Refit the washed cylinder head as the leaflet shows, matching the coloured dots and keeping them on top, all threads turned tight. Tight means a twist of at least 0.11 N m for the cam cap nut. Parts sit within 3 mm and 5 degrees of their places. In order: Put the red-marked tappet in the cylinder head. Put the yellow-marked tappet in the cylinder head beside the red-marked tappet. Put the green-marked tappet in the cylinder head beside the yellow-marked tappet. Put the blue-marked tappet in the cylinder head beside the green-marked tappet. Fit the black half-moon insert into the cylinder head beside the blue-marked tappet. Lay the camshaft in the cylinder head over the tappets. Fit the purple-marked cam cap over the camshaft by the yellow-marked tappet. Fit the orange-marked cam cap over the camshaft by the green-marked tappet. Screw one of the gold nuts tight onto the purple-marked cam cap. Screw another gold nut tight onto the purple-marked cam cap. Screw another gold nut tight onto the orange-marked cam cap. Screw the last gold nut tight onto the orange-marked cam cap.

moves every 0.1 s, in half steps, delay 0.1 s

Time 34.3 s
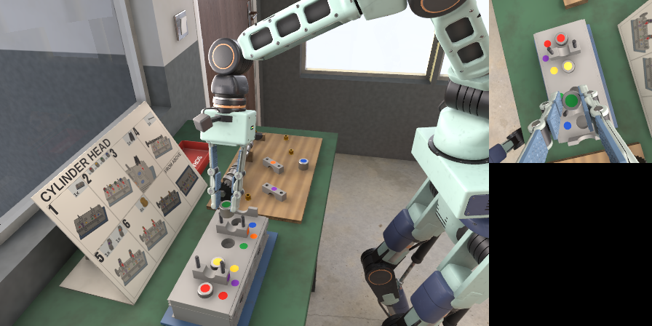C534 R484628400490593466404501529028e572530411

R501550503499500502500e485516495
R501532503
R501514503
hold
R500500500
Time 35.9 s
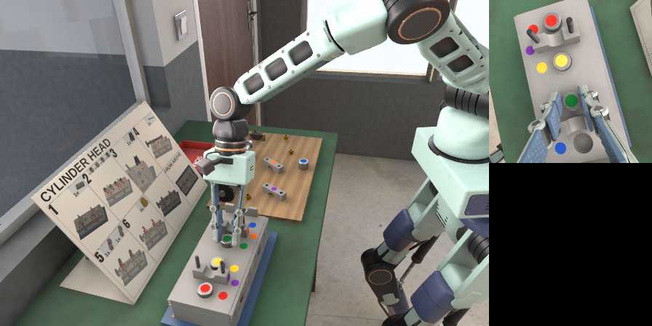C534 R484650399491593465404502529028e564539409

hold
hold
R500502500500500500510
R500502500500500500509
hold
R500500500
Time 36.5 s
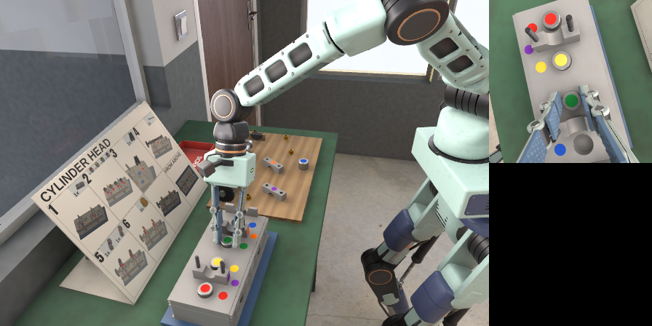C534 R484651399490593465404501529034e564539409

hold
hold
R500484500
R500464500
R500436500
R502418501e529470505
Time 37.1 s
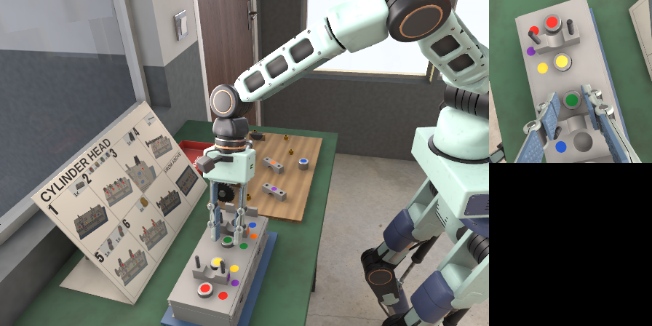C534 R484647399490593465404501529037e565537409

R505420509500502500500e531470505
R514438522500504500507
R531458548499510502500
R547478573498518504500
R555494585497520505500
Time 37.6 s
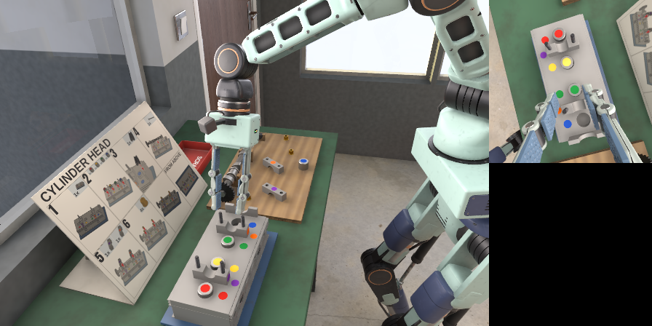C534 R487629405488593465406500533044e574527412

R556506588498520504500
R556512588498522504500e535466534
R557514586498522504500e532470535
R557514586496522505500e530474540
R556514588496522505500
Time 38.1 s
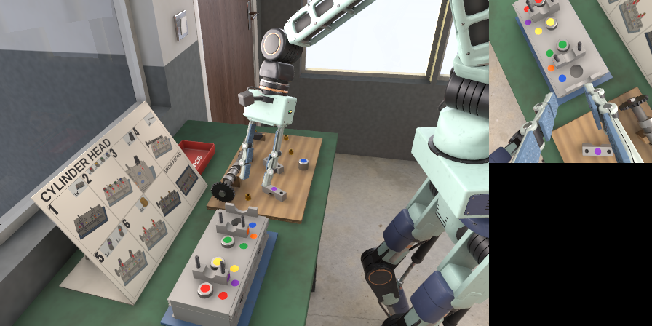C534 R503630429476591466414497552044e586516423

R556514588496522503500
R557514586496522503500
R556516588496520505500
R556516588496520505500
R554516587494522504500
